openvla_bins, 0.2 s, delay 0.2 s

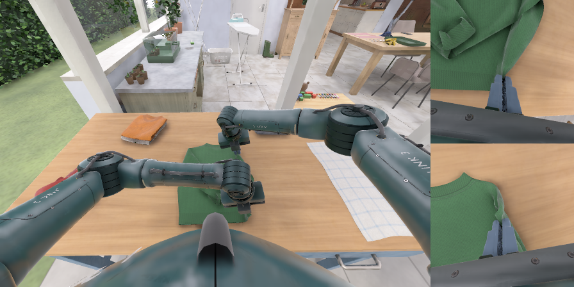R 92 32 669, 24 54 81, 97 -18 -16, 4. L 98 196 506, 25 58 77, 97 -18 -18, 3. Base. Head 0 45. Camera 1365, 0 -71 -70

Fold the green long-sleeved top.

120 128 128 128 136 120 9 121 129 129 128 135 120 3 128 128 128 128 128
